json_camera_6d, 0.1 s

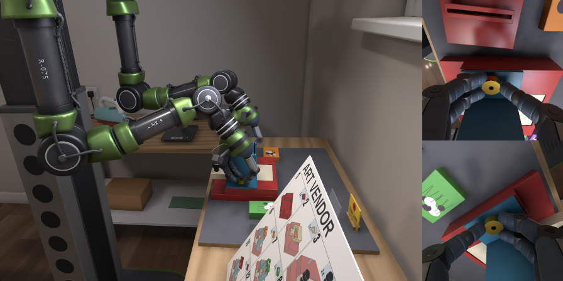R 83 103 843, 18 82 54, -79 -20 58, 16, tips 0 -18 144, 12 16 146, -12 15 146. L 109 36 1001, -1 99 17, 97 5 -22, 17, tips 0 18 144, 12 -16 146, -12 -17 147. Base. Camera 506, -5 -92 -39
{"right": {"position": [0.083, 0.103, 0.843], "rotation": [-0.583, 0.529, -0.616, -0.792, -0.200, 0.577], "gripper": 0.016, "thumb": [0.000, -0.018, 0.144], "index": [0.012, 0.016, 0.146], "middle": [-0.012, 0.015, 0.146]}, "left": {"position": [0.109, 0.036, 1.001], "rotation": [0.227, -0.166, 0.960, 0.974, 0.047, -0.222], "gripper": 0.017, "thumb": [0.000, 0.018, 0.144], "index": [0.012, -0.016, 0.146], "middle": [-0.012, -0.017, 0.147]}, "base": [0.000, 0.000, 0.000]}

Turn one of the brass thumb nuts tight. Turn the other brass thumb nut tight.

{"right": {"position": [0.084, 0.103, 0.843], "rotation": [-0.373, 0.568, -0.734, -0.918, -0.112, 0.380], "gripper": 0.019, "thumb": [0.000, -0.020, 0.144], "index": [0.012, 0.018, 0.146], "middle": [-0.012, 0.017, 0.146]}, "left": {"position": [0.108, 0.036, 1.001], "rotation": [-0.016, -0.165, 0.986, 0.999, -0.050, 0.008], "gripper": 0.020, "thumb": [0.000, 0.020, 0.144], "index": [0.012, -0.018, 0.146], "middle": [-0.012, -0.019, 0.147]}, "base": [0.000, 0.000, 0.000]}
